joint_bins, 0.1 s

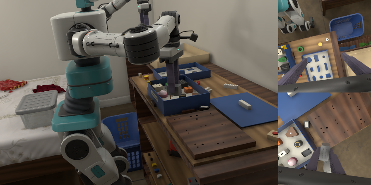R joints 91 60 -84 125 -85 96 101, 366 -237 153, 0 0 -100, -58 -81 0, 31. L joints 112 75 -82 107 105 -116 36, 369 392 290, 0 0 -100, 0 100 0, 128. Torso joints 350. Base. Camera 132 -1187 510, 10 93 -35, 99 -14 -10

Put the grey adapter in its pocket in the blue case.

129 122 126 128 128 128 97 43 128 128 128 128 128 128 128 255 128 128 128 128
